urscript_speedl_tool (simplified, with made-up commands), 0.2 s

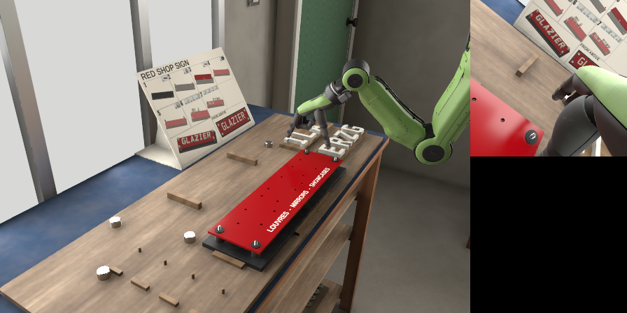R 211 481 1068, 0 100 0, -89 0 47, 72, tips 15 -12 123, 15 106 124, 7 44 74, -10 40 66. Base. Camera 579, 0 45 89, 100 -1 0

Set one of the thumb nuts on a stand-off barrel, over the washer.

speedl(in_tool([0.000, 0.000, 0.000, 0.00, 0.00, 0.00]), a=5)
rq_move(68)
set_thumb([0.000, 0.000, 0.000])
set_index([0.000, 0.000, 0.000])
set_middle([0.000, 0.000, 0.000])
set_ring([0.000, 0.000, 0.000])
set_base([0.000, 0.000, 0.00])
